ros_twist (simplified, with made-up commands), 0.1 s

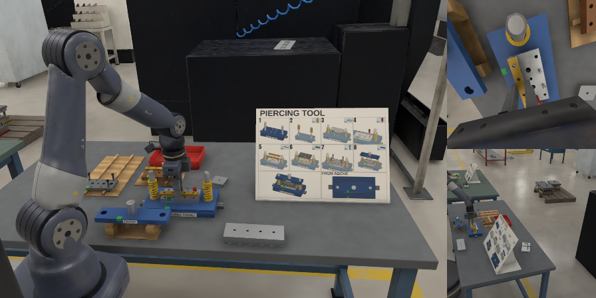R 394 -184 71, 0 -1 -100, 100 2 0, 15. Base. Camera -494 -471 650, 89 14 -43, 13 -99 -4

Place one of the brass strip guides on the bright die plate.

twist: {linear: {x: -0.004, y: 0.000, z: -0.038}, angular: {x: 0.00, y: 0.00, z: 0.00}}
gripper: {position: 0.000}
cmd_vel: {linear: {x: 0.000, y: 0.000}, angular: {z: 0.00}}
